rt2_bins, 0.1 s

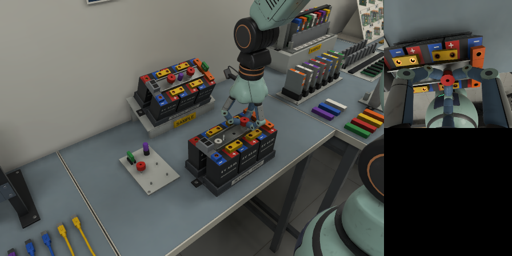R 339 -63 125, 0 -1 -100, -66 -75 1, 20, tips 0 -19 132, 16 8 132, -14 9 132. Base. Camera -11 444 584, 59 -52 -62, -67 -74 -1

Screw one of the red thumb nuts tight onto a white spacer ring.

0 128 128 128 128 128 86 246 128 126 129 131 130 130 126 130 130 128 128 128
